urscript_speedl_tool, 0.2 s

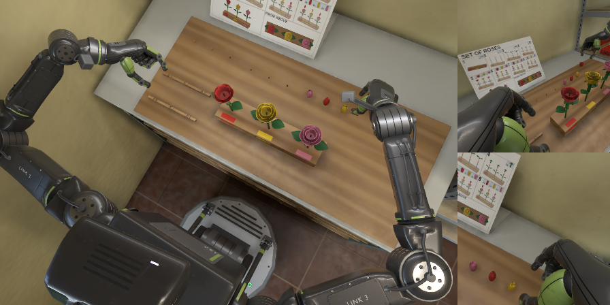R 245 851 322, -23 96 13, 48 0 88, 25, tips 15 19 124, 15 75 126, 7 43 74, -9 40 66, -22 40 59. L -305 749 389, 40 85 -35, -73 7 -68, 31, tips 15 -15 125, 15 -79 126, 6 -44 74, -10 -40 66, -22 -39 59. Base. Camera 1017, -13 97 22, 99 14 0

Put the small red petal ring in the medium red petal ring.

speedl(in_tool([-0.199, 0.123, 0.054, -0.04, 0.00, 0.30]), a=5) # right
rq_move(188) # right
set_thumb([0.000, 0.000, 0.000]) # right
set_index([0.000, 0.000, 0.000]) # right
set_middle([0.000, 0.000, 0.000]) # right
set_ring([0.000, 0.000, 0.000]) # right
set_little([0.000, 0.000, 0.000]) # right
speedl(in_tool([0.000, 0.000, 0.000, 0.00, 0.00, 0.00]), a=5) # left
rq_move(173) # left
set_thumb([0.000, 0.000, 0.000]) # left
set_index([0.000, 0.000, 0.000]) # left
set_middle([0.000, 0.000, 0.000]) # left
set_ring([0.000, 0.000, 0.000]) # left
set_little([0.000, 0.000, 0.000]) # left
set_base([0.000, 0.000, 0.00])
